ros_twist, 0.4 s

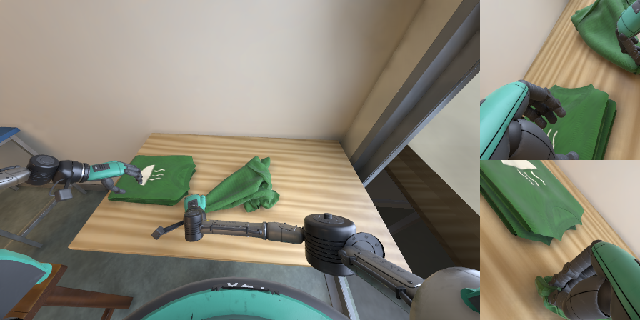R 373 204 850, 16 6 -99, 91 38 17, 0, tips 16 42 124, 23 54 127, 5 45 124, -13 47 122, -28 49 109. L 406 428 970, 10 -9 -99, -70 71 -13, 46, tips 15 -16 125, 21 -78 125, 4 -77 125, -12 -77 121, -28 -80 109. Base. Head 3 46. Camera 85 4 1466, 69 4 -72, 5 -100 0

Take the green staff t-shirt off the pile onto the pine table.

right_twist: {linear: {x: -0.023, y: 0.037, z: -0.038}, angular: {x: -0.01, y: 0.00, z: 0.08}}
right_gripper: {position: 0.000}
right_thumb: {thumb_x: 0.000, thumb_y: 0.000, thumb_z: 0.000}
right_index: {index_x: 0.000, index_y: 0.000, index_z: 0.000}
right_middle: {middle_x: 0.000, middle_y: 0.000, middle_z: 0.000}
right_ring: {ring_x: 0.000, ring_y: 0.000, ring_z: 0.000}
right_little: {little_x: 0.000, little_y: 0.000, little_z: 0.000}
left_twist: {linear: {x: -0.009, y: 0.001, z: -0.013}, angular: {x: 0.00, y: 0.00, z: 0.00}}
left_gripper: {position: 0.046}
left_thumb: {thumb_x: 0.000, thumb_y: 0.000, thumb_z: 0.000}
left_index: {index_x: 0.000, index_y: 0.000, index_z: 0.000}
left_middle: {middle_x: 0.000, middle_y: 0.000, middle_z: 0.000}
left_ring: {ring_x: 0.000, ring_y: 0.000, ring_z: 0.000}
left_little: {little_x: 0.000, little_y: 0.000, little_z: 0.000}
cmd_vel: {linear: {x: 0.000, y: 0.000}, angular: {z: 0.000}}
head: {pan: 0.00, tilt: 0.00}
